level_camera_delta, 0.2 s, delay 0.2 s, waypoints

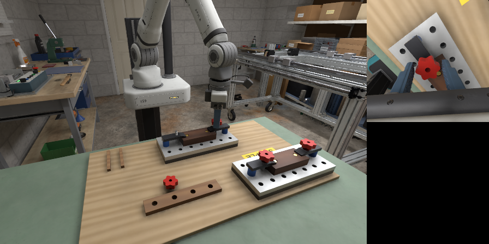R 115 306 587, 0 100 1, -17 0 -99, 46. Base. Camera 404, 0 47 88, 100 1 0

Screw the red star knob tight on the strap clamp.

R501500501500387499500
